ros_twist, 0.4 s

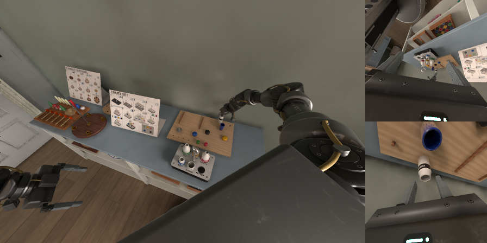R 579 -619 109, 42 -7 -90, 16 99 0, 49. L 389 249 319, -7 -57 -82, 99 -13 0, 110. Base. Camera 119 -35 814, 58 -29 -76, -45 -89 0

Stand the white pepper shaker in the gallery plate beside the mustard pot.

right_twist: {linear: {x: 0.000, y: 0.000, z: -0.072}, angular: {x: 0.00, y: 0.00, z: -0.02}}
right_gripper: {position: 0.049}
left_twist: {linear: {x: 0.000, y: 0.000, z: 0.000}, angular: {x: 0.00, y: 0.00, z: 0.00}}
left_gripper: {position: 0.110}
cmd_vel: {linear: {x: 0.000, y: 0.000}, angular: {z: 0.000}}
